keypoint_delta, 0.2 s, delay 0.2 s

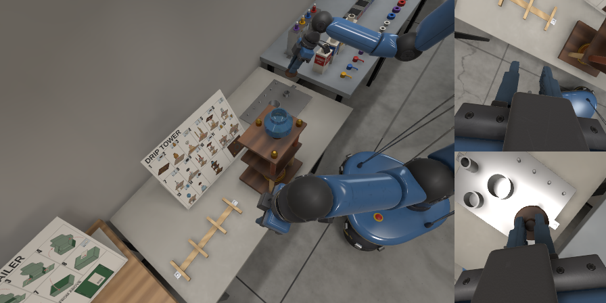R 195 811 876, -40 92 -4, -10 0 100, 16. L 18 625 169, -31 94 14, 40 0 92, 33. Base. Camera 988, -11 86 49, 99 12 0

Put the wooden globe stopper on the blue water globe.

R480445427499500515502500484 L500500500 B500500500
